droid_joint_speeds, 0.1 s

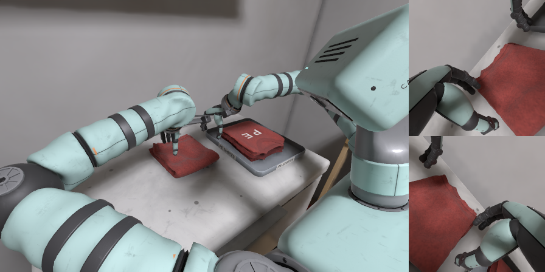R joints 117 61 -77 115 97 -90 105, 557 -67 103, 4 5 -100, 99 14 4, 54, tips 13 6 105, 18 71 105, 4 73 105. L joints 105 62 -64 116 97 -98 102, 558 88 103, 4 -5 -100, -99 15 -4, 54, tips 13 -6 105, 18 -73 105, 3 -72 105. Torso joints 118. Base. Camera 99 325 447, 67 -53 -51, -60 -80 5

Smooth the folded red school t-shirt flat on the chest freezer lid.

[-0.15, -0.17, 0.09, -0.50, 0.02, 0.23, -0.49, 0.39, -0.007, -0.083, 0.000, 0.000, 0.034, 0.000, 0.000, 0.020, 0.000, -0.07, -0.29, 0.05, -0.65, 0.02, 0.20, -0.40, 0.42, 0.000, -0.092, 0.004, 0.000, 0.050, 0.000, 0.000, 0.039, 0.000, 0.000, 0.000, 0.000, 0.00]
